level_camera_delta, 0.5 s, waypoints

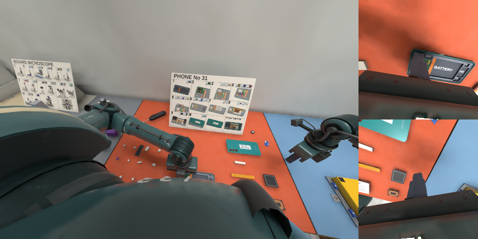R 447 463 213, 0 100 1, 91 -1 42, 0. L 12 539 188, 1 100 1, 99 -1 -14, 0. Base. Head 28 47. Camera 558, 0 73 68, 100 0 0

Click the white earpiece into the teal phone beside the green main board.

R500501500 L500493500500500500501 B500500500
